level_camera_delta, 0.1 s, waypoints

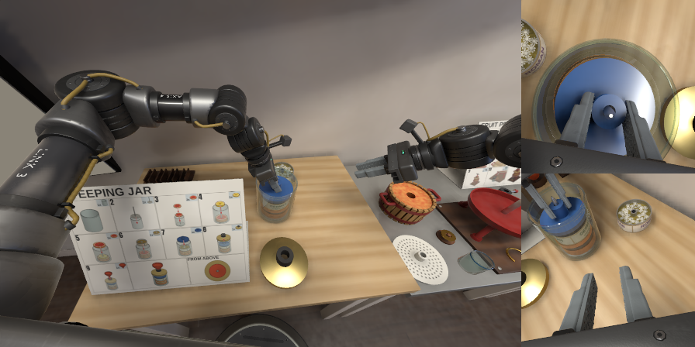R 290 369 379, -69 64 32, 43 1 90, 26. L 51 441 389, 41 91 4, 10 0 -100, 32. Base. Head 5 45. Camera 577, 0 71 70, 100 0 0

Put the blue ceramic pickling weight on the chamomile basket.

R500499499500500500499 L499512499500500500469 B500500500 E499500
